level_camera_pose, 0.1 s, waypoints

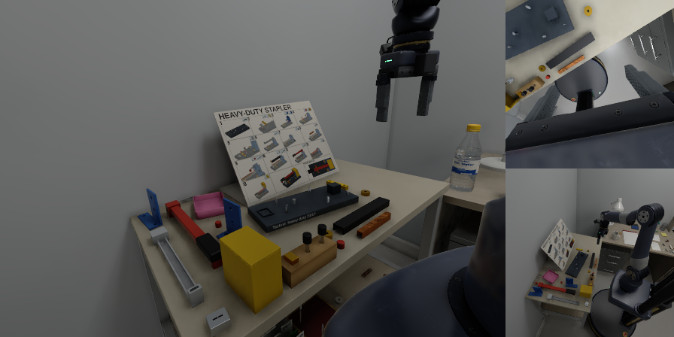R 324 71 526, 0 100 0, 94 0 35, 110. Camera 318, -2 31 95, 100 8 0
R581518381500600500594500535110

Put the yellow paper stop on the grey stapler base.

R580519383500600500594500535070
